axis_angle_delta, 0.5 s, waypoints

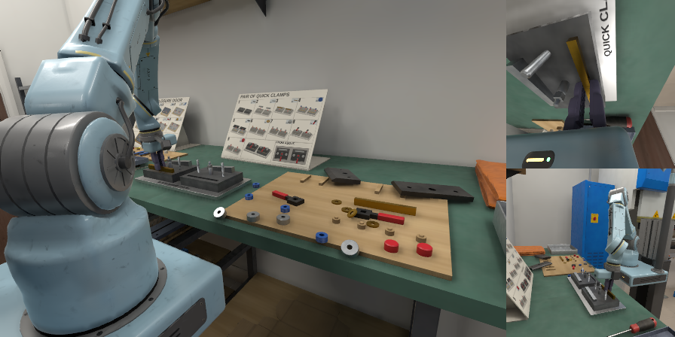R 440 383 58, 11 3 -99, -99 0 -11, 8. Base. Camera -61 -343 267, 79 55 -28, 56 -83 -6

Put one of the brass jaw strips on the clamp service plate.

position: 0.3 0.1 -0.5; rotation: -0.32 0.95 0.00 6.5; gripper: 0.0
base: 0.0 0.0 0.0
